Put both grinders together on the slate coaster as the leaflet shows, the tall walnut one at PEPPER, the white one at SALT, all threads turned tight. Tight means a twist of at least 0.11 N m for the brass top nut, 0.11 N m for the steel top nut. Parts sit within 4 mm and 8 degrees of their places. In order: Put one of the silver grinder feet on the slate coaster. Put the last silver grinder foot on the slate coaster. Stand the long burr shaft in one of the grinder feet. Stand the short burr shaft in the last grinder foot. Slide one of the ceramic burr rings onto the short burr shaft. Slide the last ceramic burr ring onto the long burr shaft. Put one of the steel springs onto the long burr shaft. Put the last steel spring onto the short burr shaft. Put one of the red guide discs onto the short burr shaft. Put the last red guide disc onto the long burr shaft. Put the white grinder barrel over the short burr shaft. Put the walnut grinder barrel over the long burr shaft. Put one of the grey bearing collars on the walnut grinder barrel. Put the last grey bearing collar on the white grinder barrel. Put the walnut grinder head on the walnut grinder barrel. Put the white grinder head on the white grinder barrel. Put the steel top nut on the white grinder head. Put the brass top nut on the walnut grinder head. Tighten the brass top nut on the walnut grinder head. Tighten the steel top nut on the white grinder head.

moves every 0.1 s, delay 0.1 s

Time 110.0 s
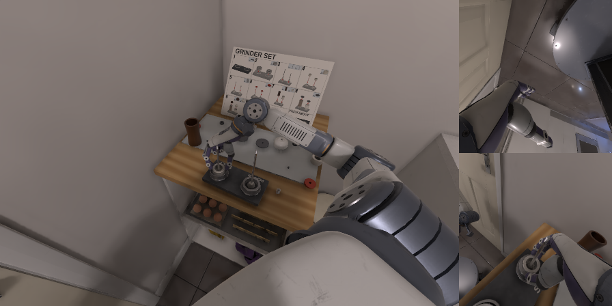C547 R488624355495595468401499514038t515519624i523573625m506571625r490543556l478542551e584597331 L445709216557521421548413512096t515512623i521394624m504394625r487393622l472396602e401623199 E463547

Rt500498500m500507500r500498504l500499503
Rm500501500r500498506l501498505
Rm500498500r500499505
R500497500
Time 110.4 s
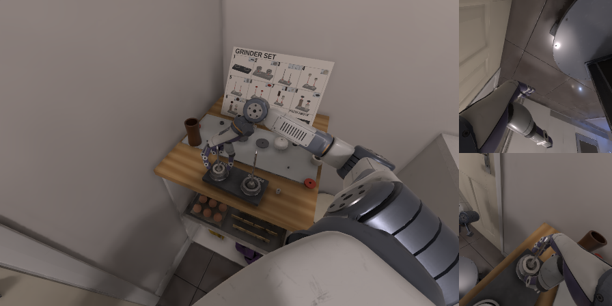C547 R488624355495595468401499514052t515514625i523580625m506582625r490541561l478540556e584597331 L445709216557521421548413512096t515512623i521394624m504394625r487393622l472396602e401623199 E463547

R500486500l500500502
R500473500500500499500r500500501
R500460500
R500453500
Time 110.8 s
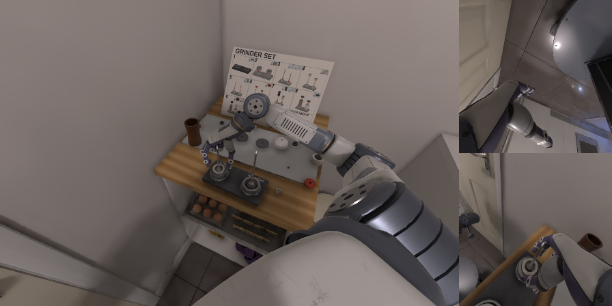C547 R488618355495595468401500514051t514514625i523580625m506580625r490540565l479539559e584595332 L445709216557521421548413512096t515512623i521394624m504394625r487393622l472396602e401623199 E463547

R500451500
R500453500
R500460500
R500471500
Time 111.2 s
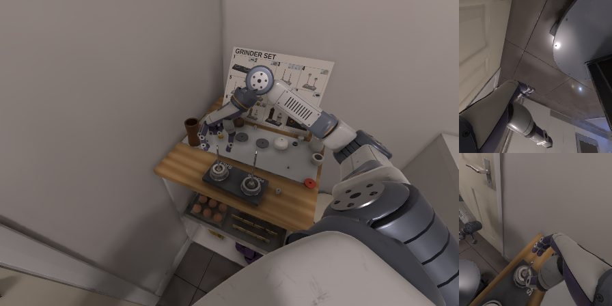C547 R488599355496595468401500514051t514514625i523580625m506580625r490540566l479539560e581589338 L445709216557521421548413512096t515512623i521394624m504394625r487393622l472396602e401623199 E463547

R500485500
R500495500
hold
hold
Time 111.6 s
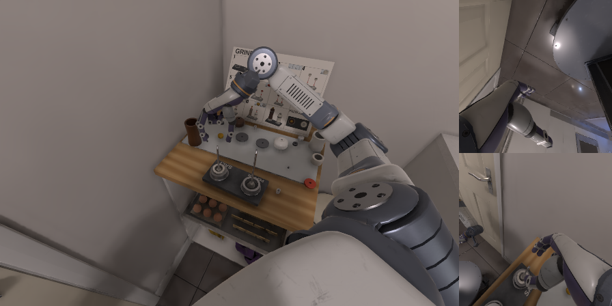C547 R488591355496595468401500514051t514514625i523580625m506580625r490540566l479539560e579587341 L445709216557521421548413512096t515512623i521394624m504394625r487393622l472396602e401623199 E463547

R515504503500497500500t501498500i500502500m501502500
R532508507500494500500
R547510510499492500500
R553512511499491500500t500499500
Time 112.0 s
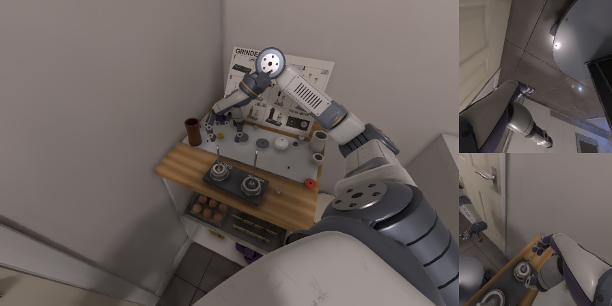C547 R497593357497595468400500509054t515513625i523581625m507581625r490540566l479539560e584586338 L445709216557521421548413512096t515512623i521394624m504394625r487393622l472396602e401623199 E463547

R554513512499489500500
R553514512499487500500
R554515512499485500500
R554515511499484499500
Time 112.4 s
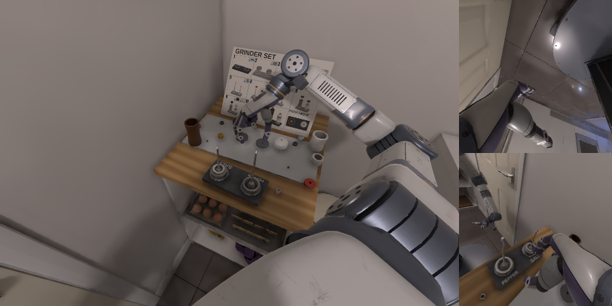C547 R518599362502594466400499492054t515512625i523581625m507581625r490540566l479539560e596580331 L445709216557521421548413512096t515512623i521394624m504394625r487393622l472396602e401623199 E463547

R554515511499483499500e510490494
R554516511499483499500e512477496
R553518511499485499500e514466496
R553520511499489499500e512471495
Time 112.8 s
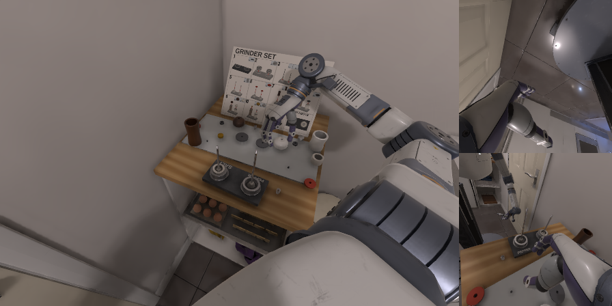C547 R540605366510594466405499470054t515512625i523581625m507581625r490540566l479539560e601576327 L445709216557521421548413512096t515512623i521394624m504394625r487393622l472396602e401623199 E463547

R553523510500493499500e509485494
R552525510e507495493
R551526510e505494496
R549525510e503492498
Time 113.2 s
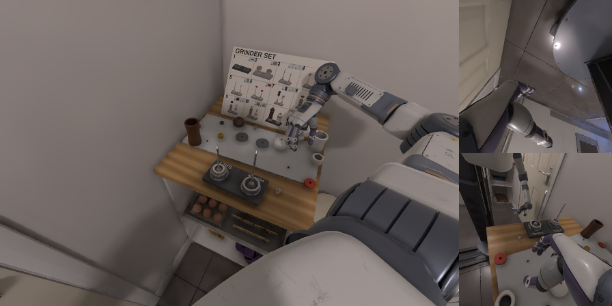C547 R562614371513593467407499462054t515512625i523581625m507581625r490540566l479539560e605568325 L445708216557521421548413512096t515512623i521394624m504394625r487393622l472396602e401623199 E463547

R542522509
R531516507
R517509504
hold
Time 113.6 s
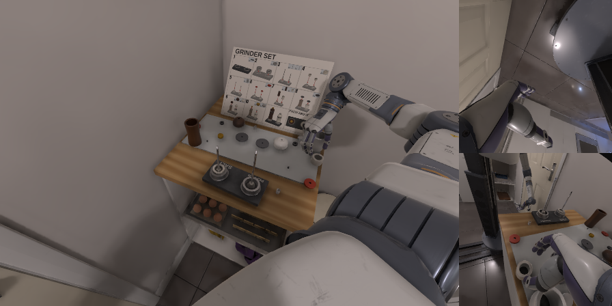C547 R577622374513593467407499463054t515512625i523581625m507581625r490540566l479539560e606566325 L444709216557521421548413512096t515512623i521394624m504394625r487393622l472396602e401623199 E463547

hold
R500500500
hold
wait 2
R501507497
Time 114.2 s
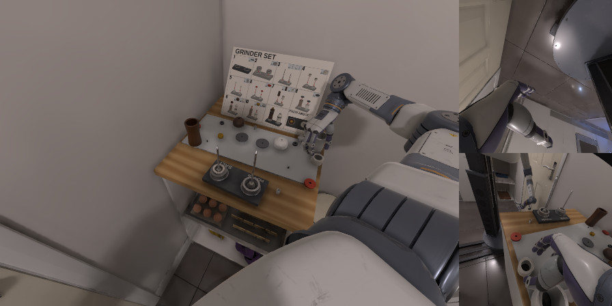C547 R578623374513593467407500462054t515512625i523581625m507581625r490540566l479539560e606566325 L445709216557521421548413512096t515512623i521394624m504394625r487393622l472396602e401623199 E463547

R502515495
R503519494
R502517495
R501510496
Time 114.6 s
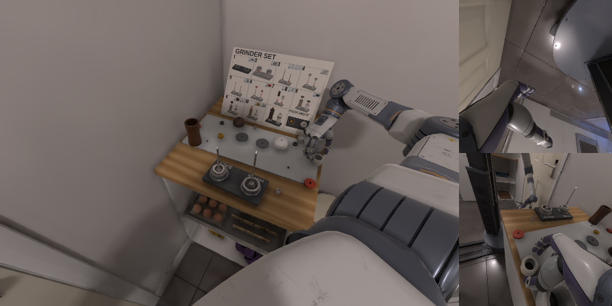C547 R579628372513593467407500462054t515512625i523581625m507581625r490540566l479539560e606569324 L445709216557521421548413512096t515512623i521394624m504394625r487393622l472396602e401623199 E463547

R500504498
hold
hold
Rt500505500i500495500m500495500
hold
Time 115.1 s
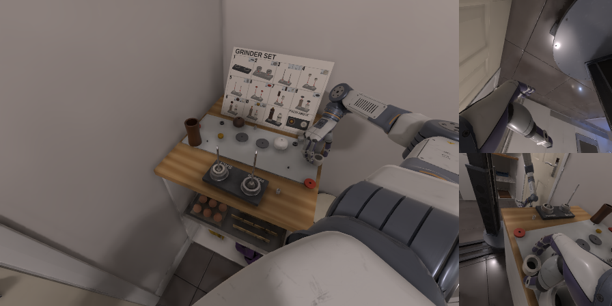C547 R579630372513593467407500462054t515512625i523581625m507581625r490540566l479539560e607570323 L445709216557521421548413512096t515512623i521394624m504394625r487393622l472396602e401623199 E463547

Rt500505500i500495500
Rt500504500i500495500m500496500
Rt500504500i500495500m500496500
Rt500504500i500495500m500496500
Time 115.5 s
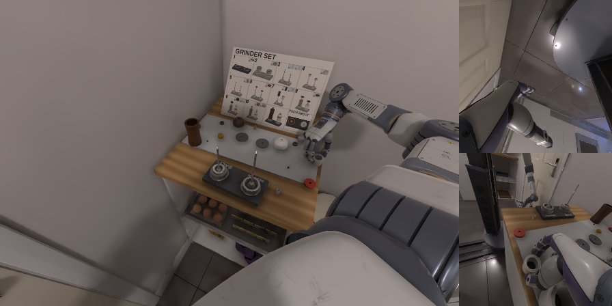C547 R579630372513593467407500462043t515517625i523575625m507576625r490540566l479539560e607570323 L445709216557521421548413512096t515512623i521394624m504394625r487393622l472396602e401623199 E463547

Rt500504500i500495500m500496500
Rt500505500i500495500m500496500
Rt499500500i500501500m500496501
Ri500501500m500499501
Rt501511498i500494499m499497499r500500499l500500499
Rt502521495i499489498m499493497r500500497l500500497
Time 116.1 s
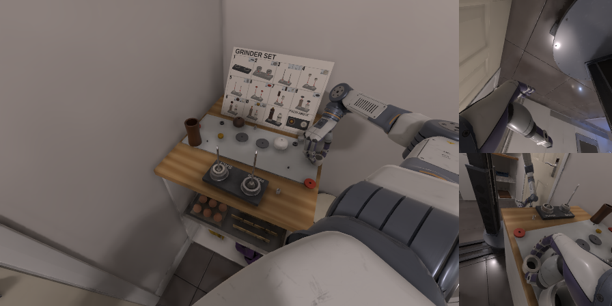C547 R579630372513593467407500462037t515519625i524572626m507570626r490540566l479539560e607570323 L445709216557521421548413512096t515512623i521394624m504394625r487393622l472396602e401623199 E463547

Rt502517496i499491498m500494497l501500497
Rt501518496i499491498m500493498r500500497
Rt501518496i499490498m500493498r500500497l501501498
Rl501500498
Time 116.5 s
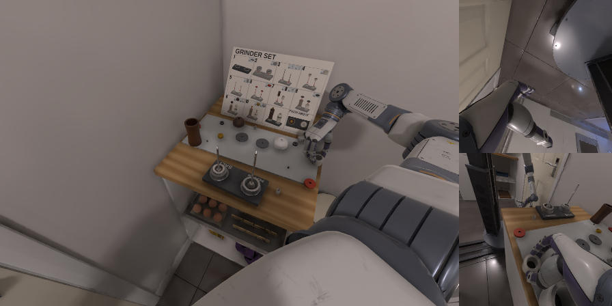C547 R579630372513593467407500462033t515523624i524570626m506570625r491540562l479539557e606570323 L445709216557521421548413512096t515512623i521394624m504394625r487393622l472396602e401623199 E463547

Rm500493497r500500497l500500498
Rr500500497l500500498
R499492500
R498477499500501500500r499501498l500501498
R491464496500504500500
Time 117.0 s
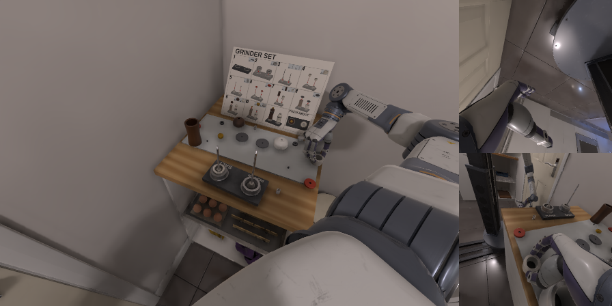C547 R579629371513593467407500462032t515523624i524570626m506570625r491540559l479540554e607570323 L445709216557521421548413512096t515512623i521394624m504394625r487393622l472396602e401623199 E463547

R482457491500508500500
R476454488500512500500t502518496r500501499l500501499e509507484
R473453487499514500500t503519495i498489497m500492497e508505485
R471454486499514500500t503522494i498488497m500491497r500501499l500501499e505507489
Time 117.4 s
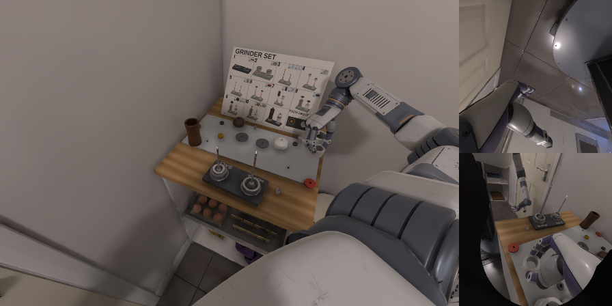C547 R572613369510594466404500472032t515523624i524570626m506570625r490541557l478541552e609572318 L445709216557521421548413512096t515512623i521394624m504394625r487393622l472396602e401623199 E463547

R470455486499515501500t503524493i498486496m500490496r500501499e502510492
R467460484499516501500t503526492m500489496
R464467482500518500500r500501499
R461475481500519500500
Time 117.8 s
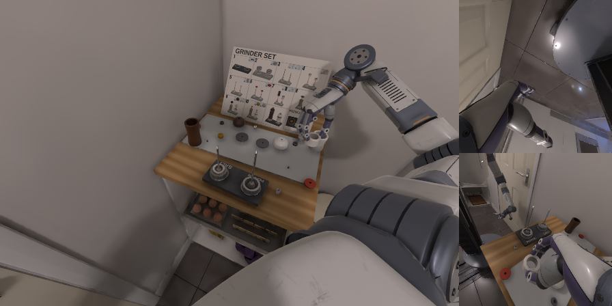C547 R562597363504593465401500489032t515523624i524570625m506570625r490542556l478542551e611576314 L445708216557521421548413512096t515512623i521394624m504394625r487393622l472396602e401623199 E463547

R460480480499520501500
R460484480499520501500
R460486481499520501500e502504493
R460485481500520500500e500502498
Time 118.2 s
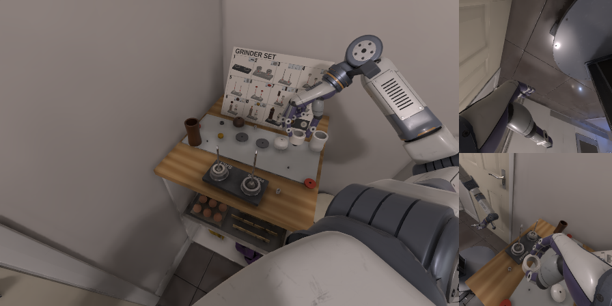C547 R544586354493593465402500519032t515523624i524570625m507570625r490543556l478542551e611580311 L445709216557521421548413512096t515512623i521394624m504394625r487393622l472396602e401623199 E463547

R460485480500520500500e499502501
R460485480500520501500
R460486480499519501500
R466492483499516501500
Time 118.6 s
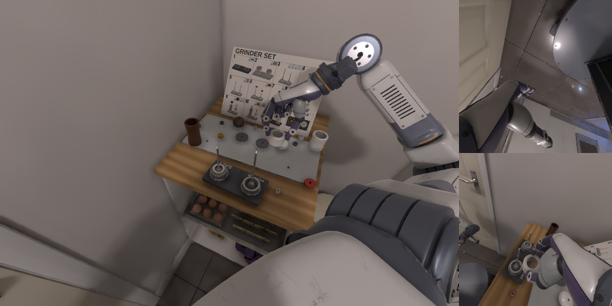C547 R527580347484594469411500545032t515523624i524570625m507570625r490543556l478542551e611580311 L445708216557521421548413512096t515512623i521394624m504394625r487393622l472396602e401623199 E463547

R475502487500512500500
R486508493500508501500
R494506497
hold
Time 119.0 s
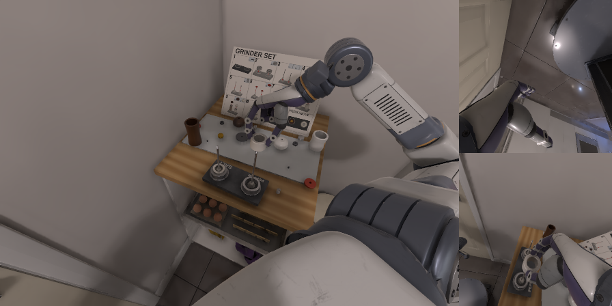C547 R516580341479594472420500560032t515523624i524570625m507570625r490543556l478542551e611578313 L445708216557521421548413512096t515512623i521394624m504394625r487393622l472396602e401623199 E463547

hold
hold
hold
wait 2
R500513500499500499500
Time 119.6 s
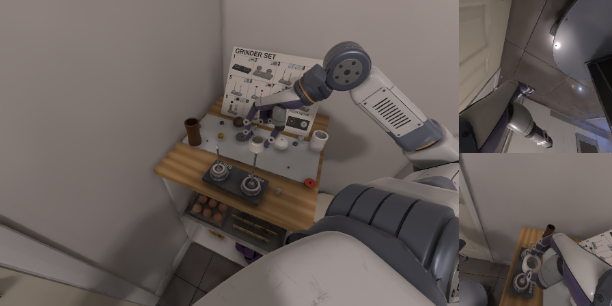C547 R516580341478593472421499561032t515523624i524570625m507570625r490543556l478542551e611578312 L445708216557521421548413512096t515512623i521394624m504394625r487393622l472396602e401623199 E463547

R500526500499500498500
R500537500498500497500
R499541501497500496500e504501490
R499543501496500495500
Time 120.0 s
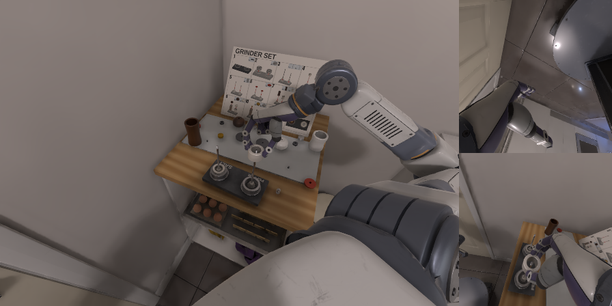C547 R515591341480593470421503561032t515523624i524570625m507570625r490543556l478542551e612581309 L445708216557521421548413512096t515512623i521394624m504394625r487393622l472396602e401623199 E463547

R499543502497500495500
R498543502497500495500
R498542501497500496500
R499538501497500496500
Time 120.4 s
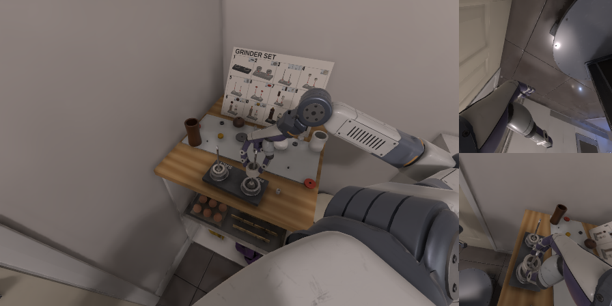C547 R515609342487593465421512560032t515523624i524570625m507570625r490543556l478542551e613580308 L445709216557521421548413512096t515512623i521394624m504394625r487393622l472396602e401623199 E463547

R499531500498500497500
R500518500499500498500
hold
R500500500
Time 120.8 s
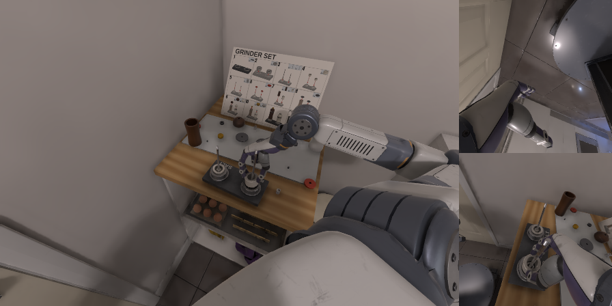C547 R515620342491592462422517560032t515523624i524570625m507570625r490543556l478542551e613578309 L445709216557521421548413512096t515512623i521394624m504394625r487393622l472396602e401623199 E463547

hold
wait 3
R500500500
R499502500e501496502
R499504501
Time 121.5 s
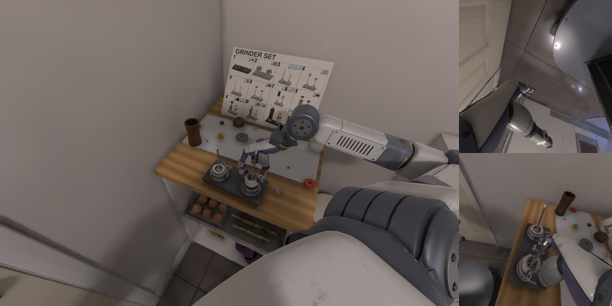C547 R515620342491592462422517560032t515523624i524570625m507570625r490543556l478542551e613578309 L445709216557521421548413512096t515512623i521394624m504394625r487393622l472396602e401623199 E463547

R500504501
R500504500t503525493i497485496
R500504500
R500503500501500501500
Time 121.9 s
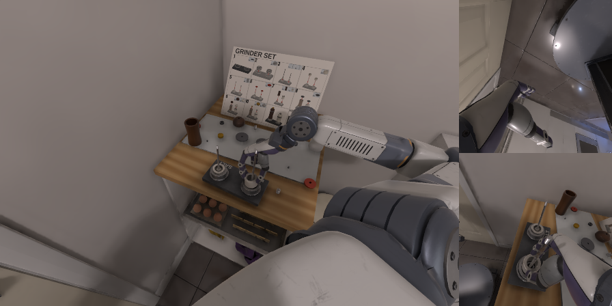C547 R515621342491592462422517560032t516523624i524570625m507570625r490543556l478542551e613577310 L445708216557521421548413512096t515512623i521394624m504394625r487393622l472396602e400623199 E463547

R501503499504500504500
R502503498506500507500
R503503498506501508500
R503504498505500507500
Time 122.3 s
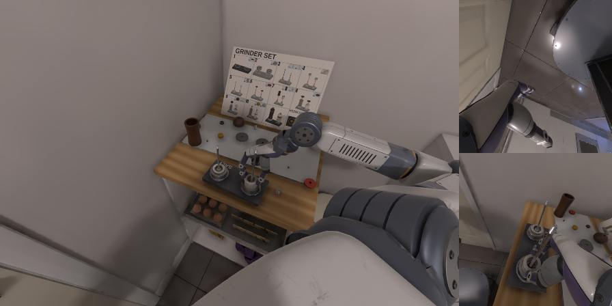C547 R515622341486593466421510561032t516523624i523570625m507569625r490543556l478542551e614581304 L445708216557521421548413512096t515512623i521394624m504394625r487393622l472396602e401623199 E463547

R502504498504500505500
R501504499503500503500
R501503500
R501503500
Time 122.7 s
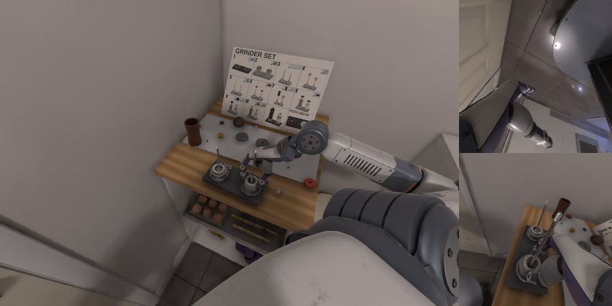C547 R515624341478594472421500561032t516523624i523570625m507569624r490543556l478542551e615587297 L445708216557521421548413512096t515512623i521394624m504394625r487393622l472396602e400623199 E463547

hold
R500503500499500500500
hold
R500500500500500500500
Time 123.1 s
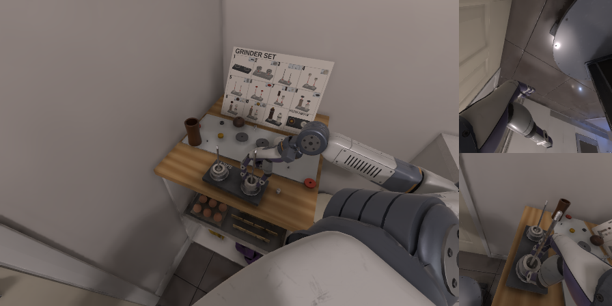C547 R515624341478593472421499561032t516522625i523570625m507569624r490543556l478542551e615587296 L445708216557521421548413512096t515512623i521394624m504394625r487393622l472396602e401623199 E463547

Rt501526492i499486496m500490497
hold
hold
hold
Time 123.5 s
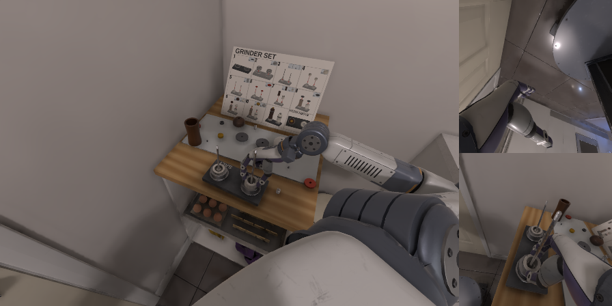C547 R515624341478594473421499561032t516523624i524570625m507569625r490543556l478542551e615587296 L445708216557521421548413512096t515512623i521394624m504394625r487393622l472396602e401623199 E463547

hold
R500501500499500500500t501517496i499490498m499493498
Rt500504500i500498500m500498500
Rt500498500i500502500m500502500
Rt500497500i500504500m500504500
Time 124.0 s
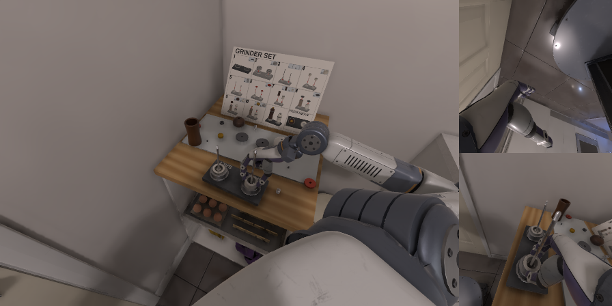C547 R515624341477593472421499561033t515522625i524570626m507569625r490543556l478542551e615587296 L445708216557521421548413512096t515512623i521394624m504394625r487393622l472396602e401623199 E463547

Rt500494499i500507499m500508500r500500501l500500501
Rt500490500i500510500m500514501r500500503l501498503
R500500500t500493500i499507500m500514501r500497505l500499503
Rm500507501r500498506l501498505
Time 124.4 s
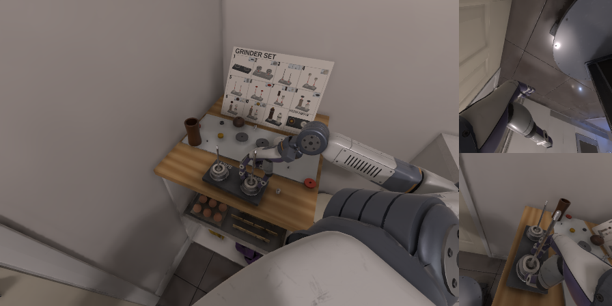C547 R515624341478593472421499561047t515516624i524578625m507577625r490542557l478541552e615587296 L445708216557521421548413512096t515512623i521394624m504394625r487393622l472396602e400623199 E463547

Rm500499500r500499503l500499503
Rr500500502l500500503
R500496500r500500502l500500502
R500484500
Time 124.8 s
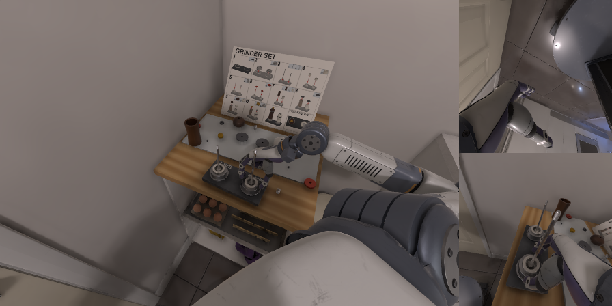C547 R515624341478593472421500561055t515512624i523581625m507582625r490540562l478540557e615587296 L445708216557521421548413512096t515512623i521394624m504394625r487393622l472396602e400623199 E463547

R500470500r500500502
R500458500r500500502l500500501
R500452500r500500502
R500450501
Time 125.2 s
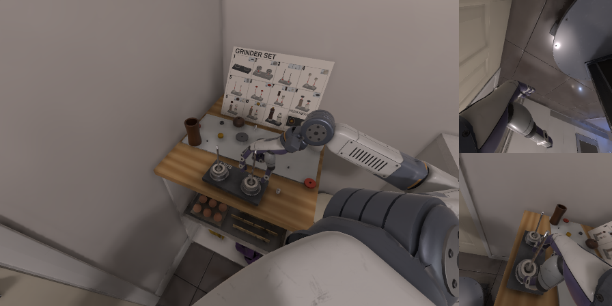C547 R516613341478593472421499561055t515512624i523581625m507582625r490540565l478540558e614586298 L445708216557521421548413512096t515512623i521394624m504394625r487393622l472396602e400623199 E463547

R499450501
R499450500
R500453500
R500462500e497482518
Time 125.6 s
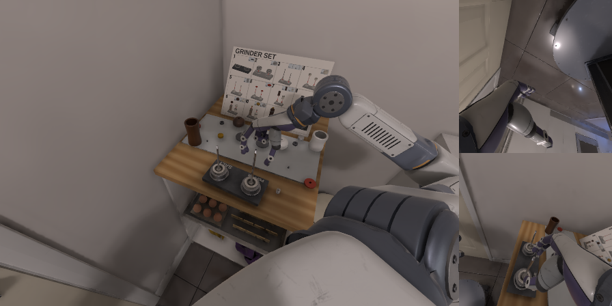C547 R515593341478593472421499561055t515512624i523581625m507582625r490540566l478540559e613582306 L445708216557521421548413512096t515512623i521394624m504394625r487393622l472396602e401623199 E463547

R500473500
R500486500
hold
hold
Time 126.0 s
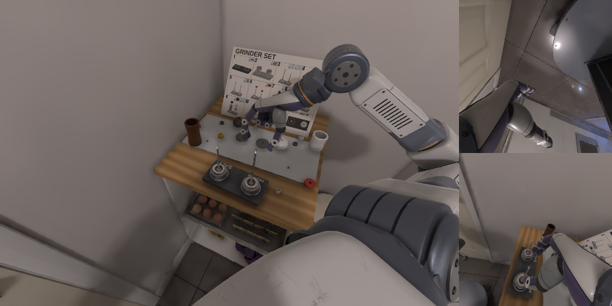C547 R516581341478593472421500561055t515512624i523581625m507582625r490540566l478540559e612577311 L445709216557521421548413512096t515512623i521394624m504394625r487393622l472396602e401623199 E463547

hold
Rt500499500i500502500m499498500
Rt500493501i498509501m498485493
Rt500484500i495517500m498471477
Rt500480499i494517500m500466462
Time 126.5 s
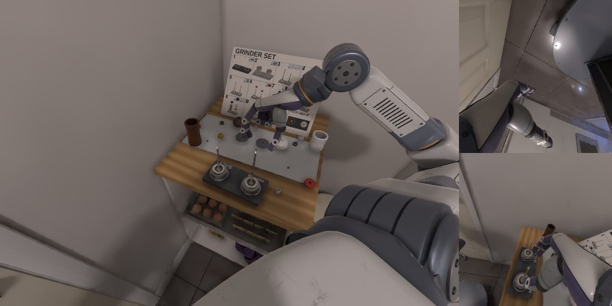C547 R516581341478593472421500561057t515508625i522587626m505572621r490540566l478540559e612577311 L445709216557521421548413512096t515512623i521394624m504394625r487393622l472396602e401623199 E463547

Rt500483498i494515498m502478459
hold
Rm500499489
Rm500500496
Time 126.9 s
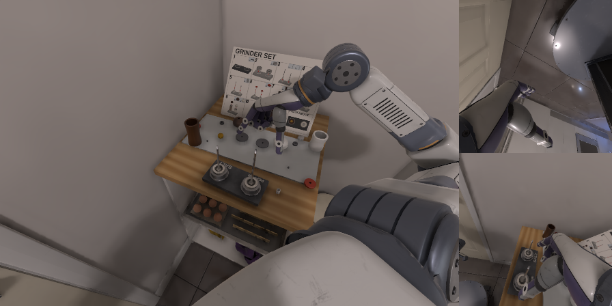C547 R516581341478593472421500561070t515488623i516604624m506543577r490540566l478540559e612577311 L445709216557521421548413512096t515512623i521394624m504394625r487393622l472396602e401623199 E463547

hold
R501501500t500508501i500496501
R512507499500504500500t500516501i500488501
R525514499499509500500t500515499i500488501
R538523498498514501500t500512494i500492499
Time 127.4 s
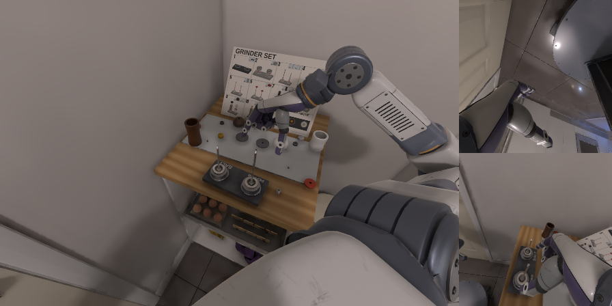C547 R519583341477593473423500564055t515499624i515594626m506543574r490540566l478540559e613579309 L445709216557521421548413512096t515512623i521394624m504394625r487393622l472396602e401623199 E463547

R544530498498515501500t500512486i499492489
R542537497499516501500t501511484i500490484e497540434
R536542498499515501500t501511488i501490484e494532434
R525548498499514501500t501512494i501490491
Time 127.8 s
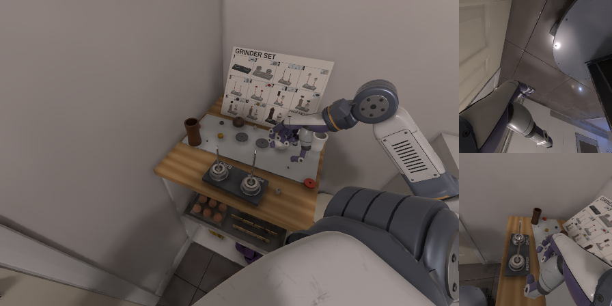C547 R534595341469592476439500579032t516515610i515581613m506543574r490540566l478540559e612596287 L444708216557521421548413512096t515512623i521394624m504394625r487393622l472396602e400623199 E463547

R515554499499513501500t500507498i501489497
R508556499499512501500i501493499
R506555499499511500500i501495500
R504547499500509500500i500497500
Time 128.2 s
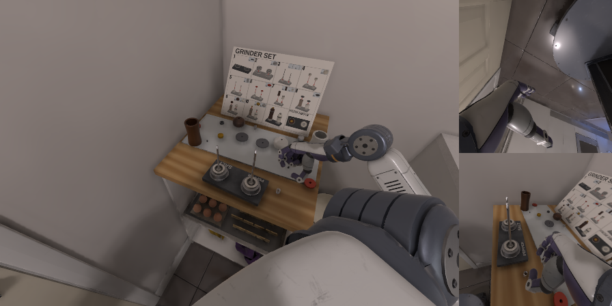C547 R540617340463591480454500589018t516523606i517570608m506543574r490540566l478540559e607606264 L445708216557521421548413512096t515512623i521394624m504394625r487393622l472396602e400623199 E463547

R503536499500508500500
R502521500t501503500
Rt501502500i501497499
Rt501503500i500499500
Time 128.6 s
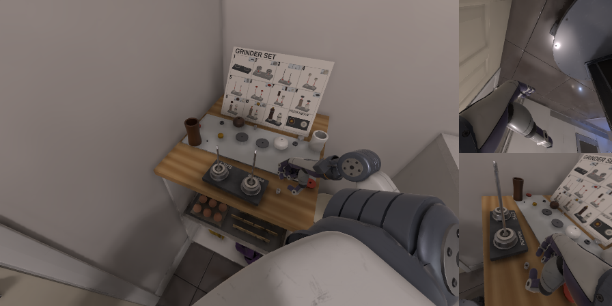C547 R541630340461591483461500592016t517525606i517567608m506543574r490540566l478540559e601610254 L445708216557521421548413512096t515512623i521394624m504394625r487393622l472396602e401623199 E463547

Ri500497499l501500500
Ri500501500
Ri500501500
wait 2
R495510498
R491519496
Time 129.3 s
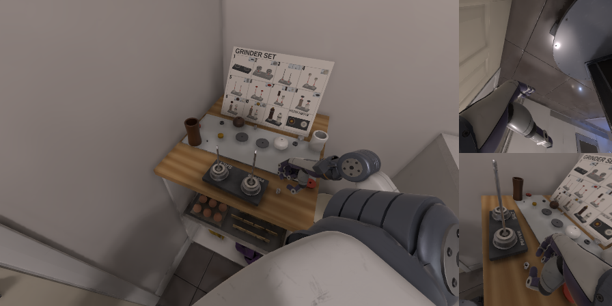C547 R541629340461591484462500592013t517527606i517567607m506543574r490540566l479540559e601610254 L445708216557521421548413512096t515512623i521394624m504394625r487393622l472396602e401623199 E463547

R489524494
R491521495
R494513497
hold
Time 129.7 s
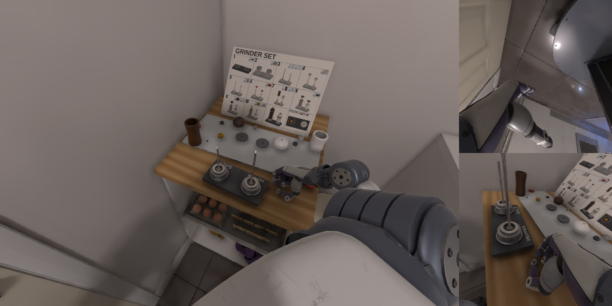C547 R538638339461591483462500592013t517527606i517567607m506543574r490540566l479540559e597612250 L445708216557521421548413512096t515512623i521394624m504394625r487393622l472396602e401623199 E463547

hold
R500500500
hold
Rt500505500i500495500
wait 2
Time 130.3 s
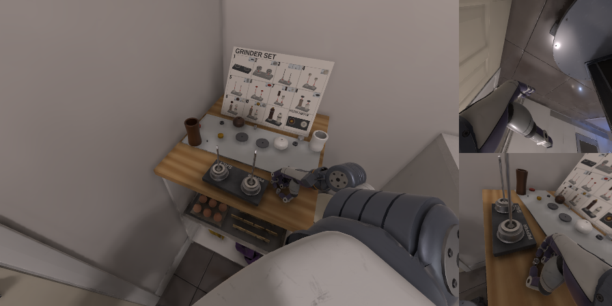C547 R537639338461591484462500592010t517529606i518565608m506543574r490540566l479540559e597613250 L445708216557521421548413512096t515512623i521394624m504394625r487393622l472396602e401623199 E463547

Ri501495500
Rt500501500i501495500
Rt500502500i501495500
Rt500503500i500495500
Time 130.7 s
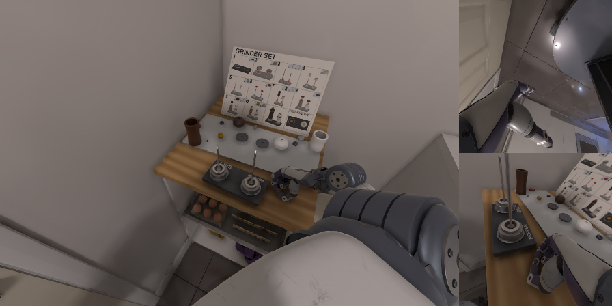C547 R537639338461591484462500592004t517532606i518559608m506543574r490540566l479540559e597613250 L445708216557521421548413512096t515512623i521394624m504394625r487393622l472396602e401623199 E463547

Rt500502500i499500500
Rt500501499i500498499m500500499r500500499
Rm500500497r500500497l500500498
Rt501502499i501496498
